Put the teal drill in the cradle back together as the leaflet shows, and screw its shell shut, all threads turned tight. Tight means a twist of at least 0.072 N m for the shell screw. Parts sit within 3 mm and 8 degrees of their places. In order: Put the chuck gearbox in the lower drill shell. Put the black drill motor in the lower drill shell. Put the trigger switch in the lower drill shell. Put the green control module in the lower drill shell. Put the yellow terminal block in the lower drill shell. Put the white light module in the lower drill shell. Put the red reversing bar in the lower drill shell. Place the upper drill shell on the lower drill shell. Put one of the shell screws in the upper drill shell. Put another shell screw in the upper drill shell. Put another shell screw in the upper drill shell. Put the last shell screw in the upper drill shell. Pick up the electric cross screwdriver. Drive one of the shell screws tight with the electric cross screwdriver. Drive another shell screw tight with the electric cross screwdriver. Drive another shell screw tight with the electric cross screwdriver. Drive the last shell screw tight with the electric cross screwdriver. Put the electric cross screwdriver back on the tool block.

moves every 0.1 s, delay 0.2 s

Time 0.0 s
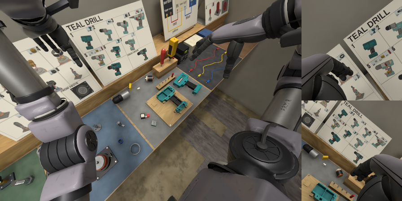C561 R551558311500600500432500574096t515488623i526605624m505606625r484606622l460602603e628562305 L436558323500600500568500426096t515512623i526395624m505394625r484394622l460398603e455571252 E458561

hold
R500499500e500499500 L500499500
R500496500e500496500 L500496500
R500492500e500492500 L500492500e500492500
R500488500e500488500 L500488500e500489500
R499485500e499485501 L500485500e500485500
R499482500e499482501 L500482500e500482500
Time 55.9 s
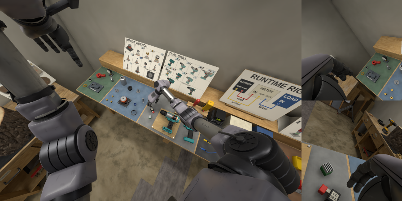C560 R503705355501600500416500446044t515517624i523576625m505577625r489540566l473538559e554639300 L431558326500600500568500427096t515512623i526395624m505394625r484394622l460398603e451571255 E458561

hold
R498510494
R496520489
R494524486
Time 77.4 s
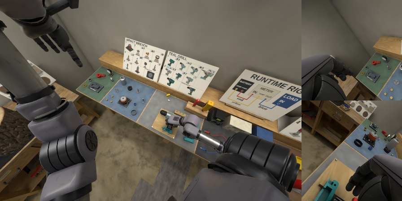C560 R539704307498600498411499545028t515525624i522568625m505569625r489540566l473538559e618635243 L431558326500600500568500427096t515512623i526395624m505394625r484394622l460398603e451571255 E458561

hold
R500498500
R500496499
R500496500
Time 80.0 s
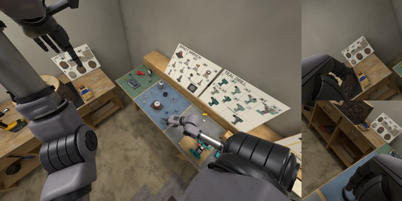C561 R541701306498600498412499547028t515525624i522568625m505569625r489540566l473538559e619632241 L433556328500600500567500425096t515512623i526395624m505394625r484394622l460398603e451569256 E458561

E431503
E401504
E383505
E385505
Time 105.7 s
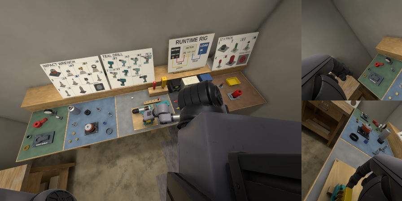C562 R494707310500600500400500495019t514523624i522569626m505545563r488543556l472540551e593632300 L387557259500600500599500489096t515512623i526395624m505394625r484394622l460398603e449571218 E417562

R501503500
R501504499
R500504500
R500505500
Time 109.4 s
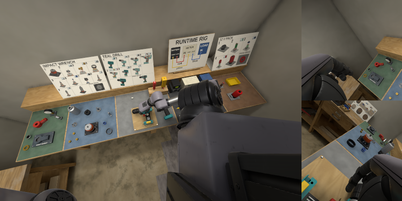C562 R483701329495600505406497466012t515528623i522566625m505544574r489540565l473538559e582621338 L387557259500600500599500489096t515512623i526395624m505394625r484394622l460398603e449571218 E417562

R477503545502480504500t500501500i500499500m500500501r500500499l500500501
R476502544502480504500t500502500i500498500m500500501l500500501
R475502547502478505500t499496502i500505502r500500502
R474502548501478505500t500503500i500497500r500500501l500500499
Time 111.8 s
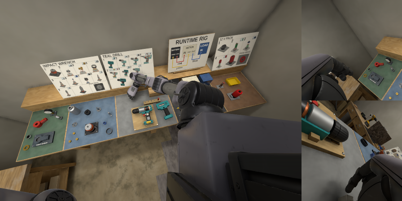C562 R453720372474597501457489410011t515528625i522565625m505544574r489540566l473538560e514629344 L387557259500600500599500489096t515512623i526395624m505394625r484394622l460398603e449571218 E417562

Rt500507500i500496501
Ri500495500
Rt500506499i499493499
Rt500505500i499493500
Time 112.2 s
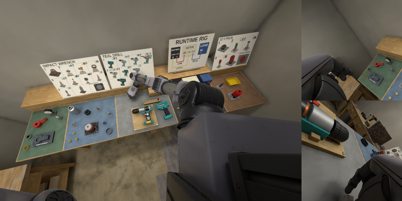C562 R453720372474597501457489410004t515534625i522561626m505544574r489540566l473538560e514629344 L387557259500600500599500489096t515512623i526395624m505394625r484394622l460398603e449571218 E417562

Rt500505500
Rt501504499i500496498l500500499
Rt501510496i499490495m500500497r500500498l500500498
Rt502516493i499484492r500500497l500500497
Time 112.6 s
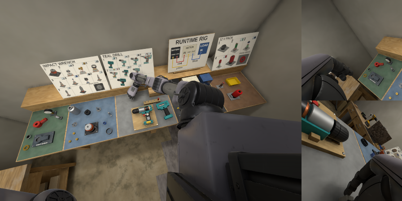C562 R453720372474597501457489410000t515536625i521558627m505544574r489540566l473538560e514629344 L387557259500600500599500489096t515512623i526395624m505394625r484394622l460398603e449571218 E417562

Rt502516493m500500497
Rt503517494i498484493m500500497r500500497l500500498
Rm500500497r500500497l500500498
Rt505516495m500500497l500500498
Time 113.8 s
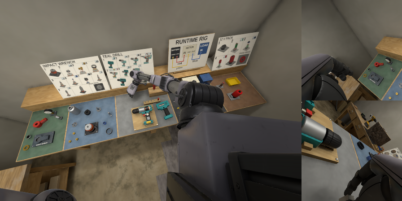C562 R453710371474597501458490410000t513538624i521557625m505544564r488541557l473539553e525629347 L387557259500600500599500489096t515512623i526395624m505394625r484394622l460398603e449571218 E417562

R524490450499494500500
R526497448499494501500
R526500448499494501500
R527501447499494500500
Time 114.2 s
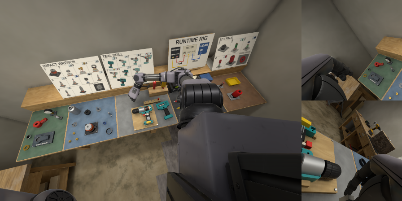C562 R462701353475597500464491407000t514538624i521557625m505545563r488542556l472540551e547621354 L387557259500600500599500489096t515512623i526395624m505394625r484394622l460398603e449571218 E417562

R527501447499493500500
R526500449499493500500
R525501449499494500500
R524502452500494500500
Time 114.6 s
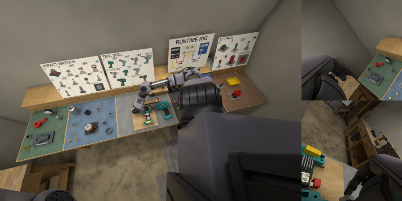C562 R474701330475597497474490404000t514538624i521557625m505545563r488542556l472540551e560618353 L387557259500600500599500489096t515512623i526395624m505394625r484394622l460398603e449571218 E417562

R521504457500495500500
R517509466499496500500
R512514477499497500500
R505516489
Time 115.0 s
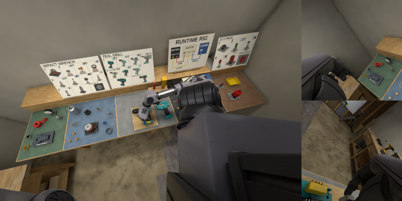C562 R484703311475597495481490402000t514538624i521557625m505545563r488542556l472540551e571624343 L387557259500600500599500489096t515512623i526395624m505394625r484394622l460398603e449571218 E417562

R500513498t506516494i499483493r500501500l500501499
hold
hold
R501500500
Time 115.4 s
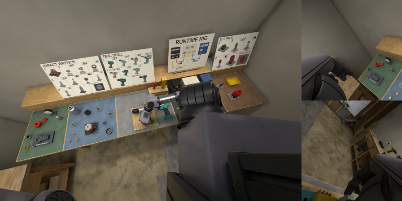C562 R486708307475597494483489402000t515538624i521557625m505545563r488543556l472540551e573631333 L387557259500600500599500489096t515512623i526395624m505394625r484394622l460398603e449571218 E417562

hold
R500501500
R499501501500499499500
R500502501
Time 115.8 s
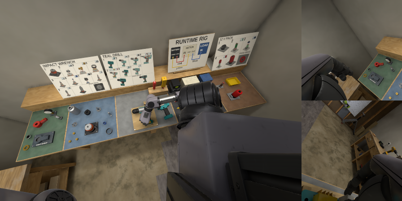C562 R487709307475597494483489402000t515538624i521557625m505545563r488543556l472541550e574631333 L387557259500600500599500489096t515512623i526395624m505394625r484394622l460398603e449571218 E417562

R500504500500499499500
R500505500
R499505500
R500506500
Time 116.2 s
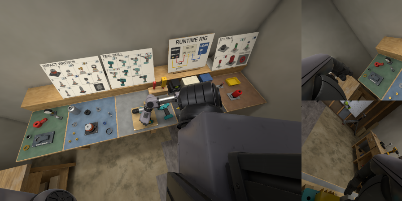C562 R487710307476597493484489402000t515538624i521557625m505545563r488543556l472541550e573632332 L387557259500600500599500489096t515512623i526395624m505394625r484394622l460398603e449571218 E417562

R500506500
R500505500
R500505500
R500504500
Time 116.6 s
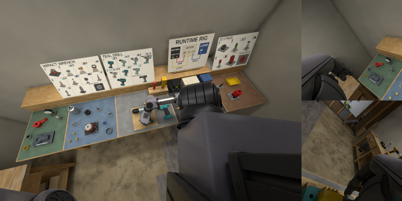C562 R487712307476597493484489402000t515538624i521557625m505545563r488543556l472541550e572634330 L387557259500600500599500489096t515512623i526395624m505394625r484394622l460398603e449571218 E417562

R500500500
hold
hold
hold
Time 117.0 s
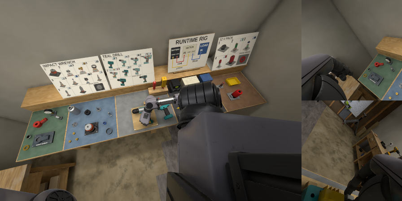C562 R487713307476597493484490402000t515538624i521557626m505545563r488543556l472541550e572635329 L387557259500600500599500489096t515512623i526395624m505394625r484394622l460398603e449571218 E417562

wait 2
Rt503514495i499484493
Rt501506498i499492497
Rt500499500i500501500
hold
Ri500501500
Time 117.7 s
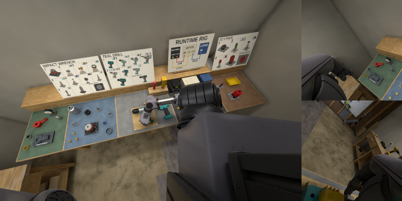C562 R487713307476597493484489402000t515537624i521558626m505545563r488543556l472541550e572635329 L387557259500600500599500489096t515512623i526395624m505394625r484394622l460398603e449571218 E417562

Rt501499500
Rt501498500i500501500
Rt501496500i501503500
Rt501495500i501504500
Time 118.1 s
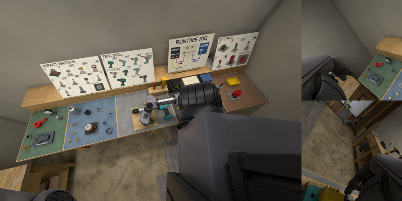C562 R486713307476597493484489402002t515536624i522560626m505545563r488543556l472541550e572635329 L387557259500600500599500489096t515512623i526395624m505394625r484394622l460398603e449571218 E417562

Ri500502500
Rt500496500
Ri500499500
hold
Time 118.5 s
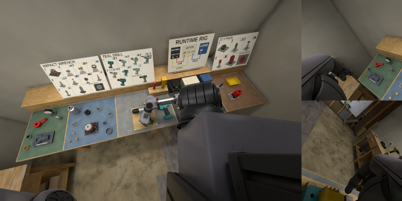C562 R486713307476597493484489402007t516533624i522563626m505545563r488543556l472541550e572635329 L387557259500600500599500489096t515512623i526395624m505394625r484394622l460398603e449571218 E417562

Rt500498501
hold
Rt500499501
R500494500
R500484501
R500478501m500499504r500498504l500498503
R500478500m500499506r500497506l501497505
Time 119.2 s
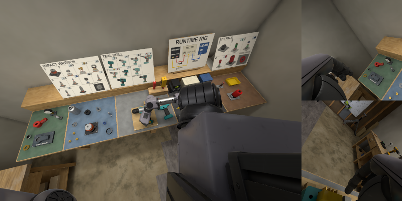C562 R486710307476597494484490402008t515531624i522562626m505545563r488543556l472541550e572633332 L387557259500600500599500489096t515512623i526395624m505394625r484394622l460398603e449571218 E417562

R500486499m500500507r500497507l501498506
R500494499m500500506r500499506l500499505
Rm500500505r500500504l500500504
Rm500499504
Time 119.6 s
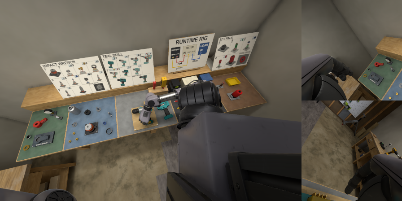C562 R487703307476597494484490402008t515531624i522562626m505544569r489540562l473538556e573628337 L387557259500600500599500489096t515512623i526395624m505394625r484394622l460398603e449571218 E417562

Rr500500501
R500499500r500500501l500500501
R500497500
hold
hold
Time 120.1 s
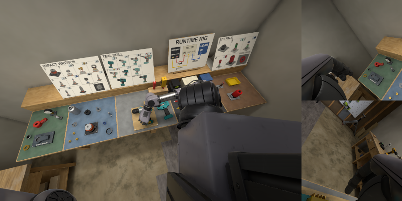C562 R486703307476597493484489402007t515531624i522562626m505543574r489540566l473538559e573628337 L387557259500600500599500489096t515512623i526395624m505394625r484394622l460398603e449571218 E417562

hold
B500501499
B502505492
B504512480
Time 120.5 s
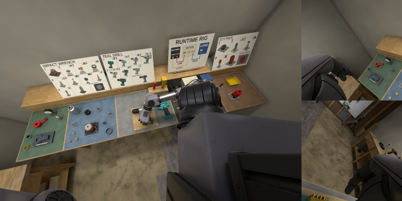C562 R486703307476597493484489402007t515531624i522562626m505543574r489540566l473538560e573627338 L387557259500600500599500489096t515512623i526395624m505394625r484394622l460398603e449571218 E417562

B507519467
B509526456
B512532445
B514537437
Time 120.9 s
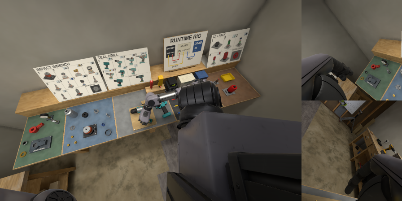C563 R488703306476597494480489403007t515531624i522562626m505543574r489540566l473538560e576628333 L386558263500600500599500484096t515512623i526395624m505394625r484394622l460398603e446571219 E417562

B515541430
B516544426
B517545424
B518545424
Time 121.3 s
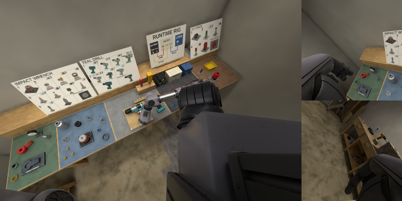C563 R491703304476597495477489403007t515531624i522562626m505543574r489540566l473538560e579627329 L388558263500600500598500482096t515512623i526395624m505394625r484394622l460398603e447571218 E417562

B517543425
B516540430
B514536437
B512532445
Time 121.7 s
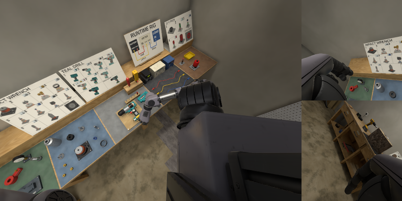C562 R487704307476597494479489403007t515531624i522562626m505543574r489540566l473538560e574629337 L385559264500600500599500484096t515512623i526395624m505394625r484394622l460398603e446572220 E417562

B509526455
B506520467
B504512480
hold
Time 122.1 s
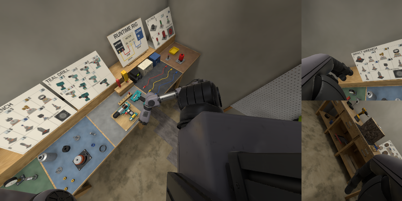C563 R488702305476597494481489402007t515531624i522562626m505543574r489540566l473538560e575626335 L387557261500600500599500485096t515512623i526395624m505394625r484394622l460398603e448570218 E417562

hold
hold
hold
hold
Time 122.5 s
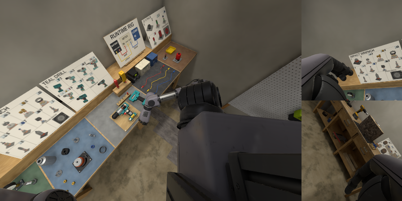C562 R487701304476597494483489402007t515531624i522562626m505543574r489540566l473538560e574626334 L386556258500600500599500488096t515512623i526395624m505394625r484394622l460398603e448569216 E417562

R496499507500508499500t500499500i500501500
R491499515500516498500
R487498523501523498500
R485498527501529498500
R483497530500532497500
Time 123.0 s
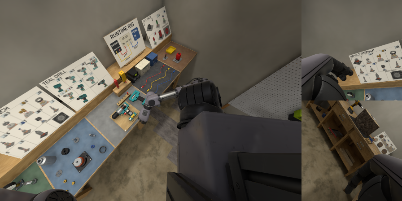C562 R484701309478597498467490406008t515530624i522563626m505543574r489540566l473538560e574623337 L386556258500600500599500488096t515512623i526395624m505394625r484394622l460398603e448569216 E417562

R482497532500533497500
R481497532500533498500
R482498531499533498500
R481497532499534498500
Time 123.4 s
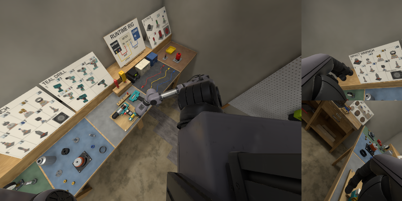C562 R478700320483598506432492427009t515530624i522563626m505543574r489540566l473538560e575621338 L386556258500600500599500488096t515512623i526395624m505394625r484394622l460398603e448569216 E417562

R482497532499533498500
R481497533499533498500
R481498533499533499500
R482498532499533499500
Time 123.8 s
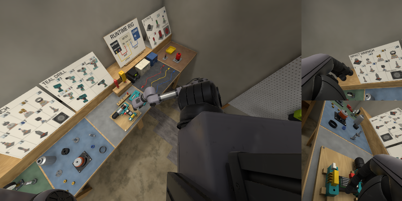C562 R470698334491599509405494468009t515530624i522563626m505543574r489540566l473538560e574625335 L386556258500600500599500488096t515512623i526395624m505394625r484394622l460398603e448569216 E417562

R482498532498534499500
R482497533498533499500
R482497533498533499500
R483497533499533500500
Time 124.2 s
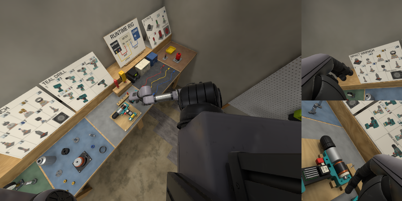C562 R463697348497600508401496517009t515530624i522563626m505543574r489540566l473538560e567633331 L386556258500600500599500488096t515512623i526395624m505394625r484394622l460398603e448569216 E417562

R483498532499533500500
R483498531498532500500
R484497529498530501500
R487497526499526501500
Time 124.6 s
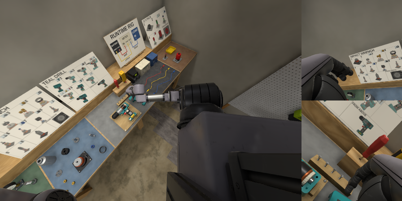C562 R455696363501600504421498562009t515530624i522563626m505543574r489540566l473538560e554639328 L386556258500600500599500488096t515512623i526395624m505394625r484394622l460398603e448569216 E417562

R489498521499521500500
R491499516499516500500
R494499510500511500500
R498500505501506500500
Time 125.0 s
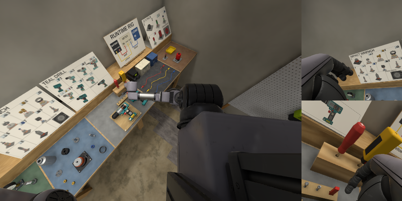C562 R449695375500600500453500588009t515530624i522563626m505543574r489540566l473538560e537642326 L386556258500600500599500488096t515512623i526395624m505394625r484394622l460398603e448569216 E417562

hold
hold
R500500500500500500500
R499502500
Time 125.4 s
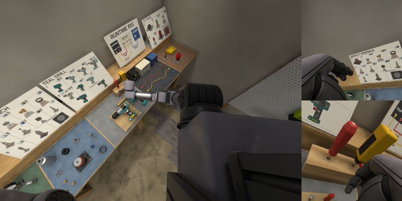C562 R448695377500600500460500592009t515530624i522563626m505543574r489540566l473538560e535643326 L386556258500600500599500488096t515512623i526395624m505394625r484394622l460398603e448569216 E417562

R495510503
R490518506
R488522506
R490522506
